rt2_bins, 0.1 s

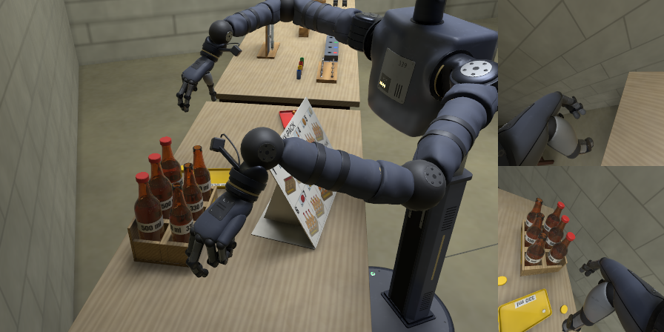R 575 -340 291, 0 -1 -100, 95 32 0, 92, tips 15 -7 124, 24 100 125, 6 101 126, -10 41 65, -22 40 59. L 726 362 313, 0 0 -100, -93 -37 0, 44, tips 15 -17 125, 24 -76 126, 7 -77 125, -10 -40 66, -21 -39 59. Base. Camera 862 958 903, -27 -79 -54, -94 34 -2

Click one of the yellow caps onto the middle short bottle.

0 110 122 117 129 127 150 11 128 128 128 128 128 128 128 128 128 128 128 128 128 127 129 128 128 128 128 128 128 137 128 128 128 128 128 128 128 128 128 128 128 128 128 128 128 128 128 128
